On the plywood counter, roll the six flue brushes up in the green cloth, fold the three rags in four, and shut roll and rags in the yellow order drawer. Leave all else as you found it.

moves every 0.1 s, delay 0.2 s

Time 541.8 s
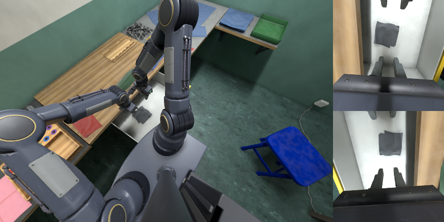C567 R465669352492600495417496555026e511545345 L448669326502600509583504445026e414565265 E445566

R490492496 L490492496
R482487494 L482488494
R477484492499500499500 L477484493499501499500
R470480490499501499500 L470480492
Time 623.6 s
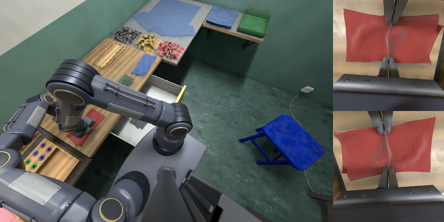C567 R386675295482598511551500586002e447558296 L365674308514599492449500414003e385589244 E445566

hold
R501500500500500500540
R501500500500500500540
R501499500500500500540
R501499500500500500540
R501499500500500500540
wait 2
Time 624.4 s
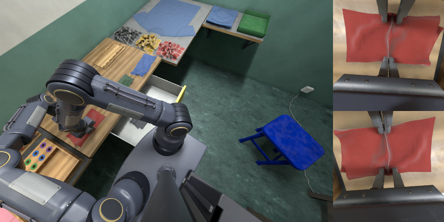C567 R386675295482598511551500586035e447558296 L365674308514599492449500414003e385589244 E445566

hold
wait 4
R502499499501500502492
R502498499502500504500
R503498499503500505500
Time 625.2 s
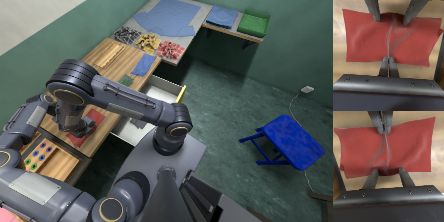C567 R386675295482598511551500586054e447558295 L365674308514599492449500414003e385589244 E445566

R503499499503500505500
R502501499502500504500
R501503499
R501503500
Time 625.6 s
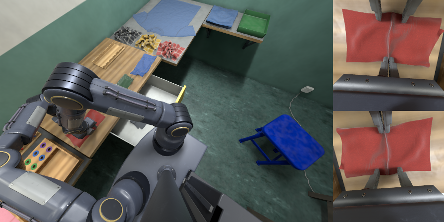C567 R387675295476596514551500586046e448556289 L365674308514599492449500414003e385589244 E445566

R501502500
hold
hold
R501502500500500500496
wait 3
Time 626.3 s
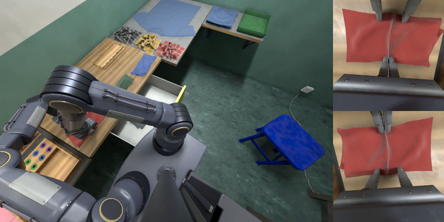C567 R387676295474596514551501586045e448556289 L365674308514599492449500414003e384589244 E445566

hold
R502502500501500499496
hold
R502502500500500499496
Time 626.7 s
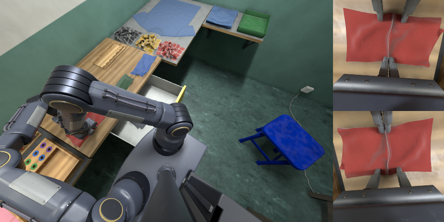C567 R386676295474596515551500586038e448556289 L365674308514599492449500414003e384589244 E445566

hold
R502502501500500500496
hold
R502502501501500499496
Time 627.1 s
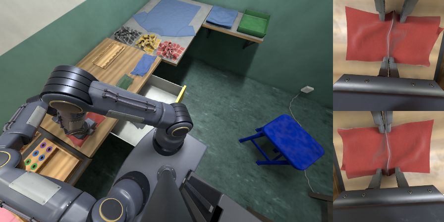C567 R386676295474596514551501586030e448556289 L365674308514599492449500414003e385589244 E445566

hold
R502502500500500500496
hold
R502502501500500499496
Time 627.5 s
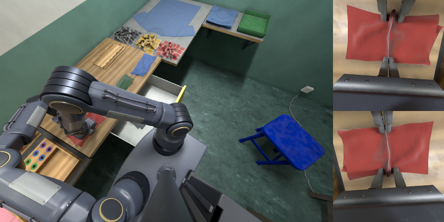C567 R386676295474596515551500586023e448556289 L365674308514599492449500414003e385589244 E445566

hold
R502502501500500499496
hold
R502502501501500500496
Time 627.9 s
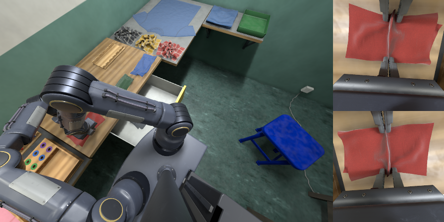C567 R386676295475596514551500586016e448556289 L365674308514599492449500414003e385589244 E445566

hold
R502502500500500500497
hold
R502502501500501499497
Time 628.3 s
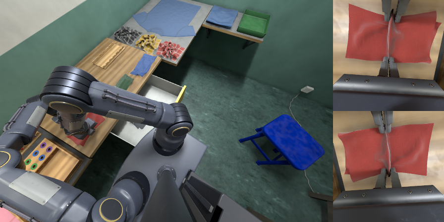C567 R386676295474596515551500586009e448556289 L365674308514599492449500414003e385589244 E445566

hold
R502502500
hold
R502502500500499500497
hold
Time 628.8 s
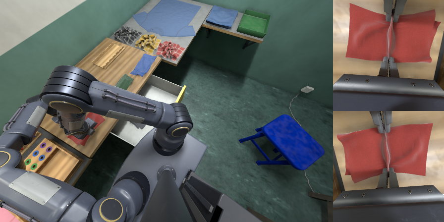C567 R387676295475596515552500586004e448556289 L365674308514599492449500414003e385589244 E445566

hold
R502502500500500500506
hold
hold
hold
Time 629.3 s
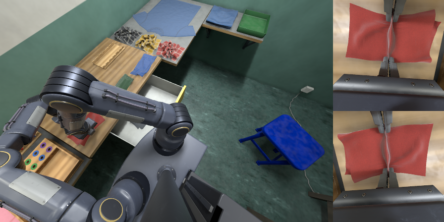C567 R387676295474595515551501586004e448556289 L365674308514599492449500414003e384589244 E445566

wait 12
R502502500500500499492
hold
hold
hold
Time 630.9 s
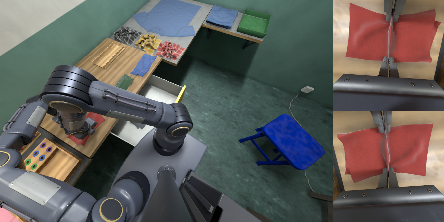C567 R387676295475596515551500586004e448556289 L365674308514599492449500414003e385589244 E445566

hold
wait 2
R502499500 L501496500
R502494500 L501492500
R501488500 L501487500
